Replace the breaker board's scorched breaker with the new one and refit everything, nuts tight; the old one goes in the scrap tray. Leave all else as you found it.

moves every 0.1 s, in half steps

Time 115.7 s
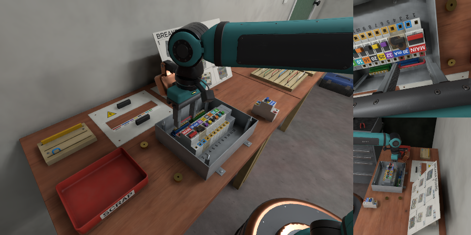C542 R511594350500600500428500431057

hold
hold
R500478500
R493460499
R463452495
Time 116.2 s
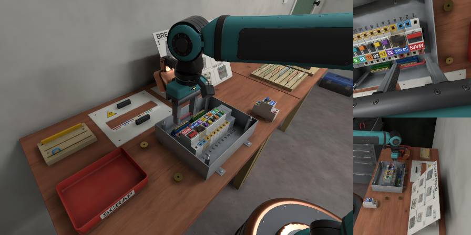C542 R510591350500600500428500431057

R428458491
R388476489
R365492487
R355506486
R353512483
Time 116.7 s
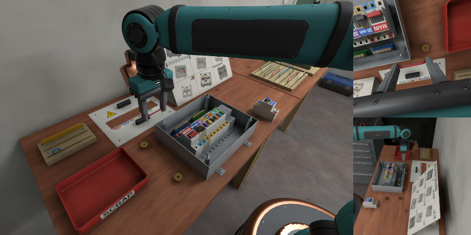C542 R484586347501600500428501431057

R353518486500500503500
R351520484
R353520486
R353522486
R355526486
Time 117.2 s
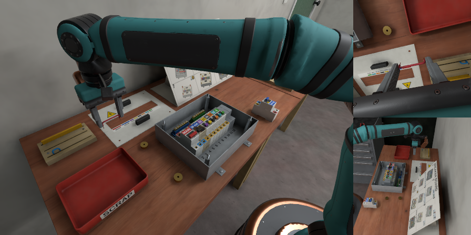C542 R455590345500600500428500431057

R358534486
R370546488
R385556489
R421558493
R456550496
